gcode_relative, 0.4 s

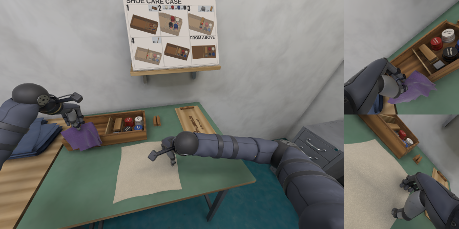R 484 -73 826, 1 0 -100, 97 23 1, 60, tips 15 9 124, 21 84 125, 4 84 125, -13 85 122, -27 87 109. L 635 292 944, -4 -1 -100, -100 0 4, 1, tips 13 -33 125, 23 -49 125, 5 -50 126, -13 -48 122, -27 -49 110. Base. Head -11 37. Camera 136 -17 1323, 78 -16 -60, -20 -98 0

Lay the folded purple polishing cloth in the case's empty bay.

T2 G91 G1 X54.7 Y-0.2 Z-38.7 A0.1 B2.2 C0.0 S0.0
